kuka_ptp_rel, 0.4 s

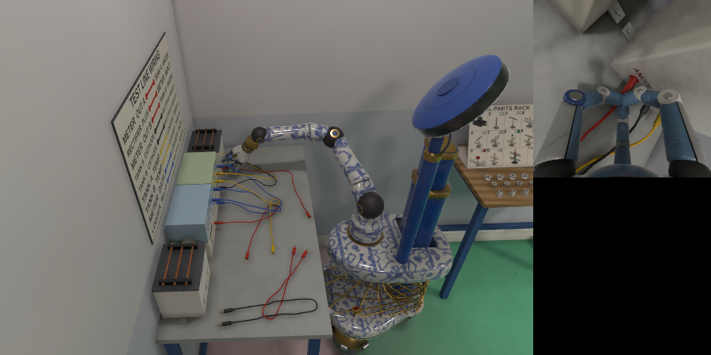R joints -111 -56 -100 76 -66 52 79, 672 -289 37, 62 -12 -78, 22 -92 32, 0, tips 0 -8 133, 7 3 131, -7 5 134. Torso joints 289. Base. Camera 474 1165 1134, 1 -78 -63, -100 1 -3

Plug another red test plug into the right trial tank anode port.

PTP_REL {A1 2.15, A2 0.94, A3 0.72, A4 2.62, A5 0.26, A6 -0.68, A7 0.68}
GRIP(6.6)
SET_thumb({thumb_x 0.0, thumb_y -15.0, thumb_z 9.6})
SET_index({index_x 13.5, index_y 7.5, index_z 11.7})
SET_middle({middle_x -19.2, middle_y 11.3, middle_z 13.7})
SET_base({forward 0.4, left -0.1, turn_left 0.04})
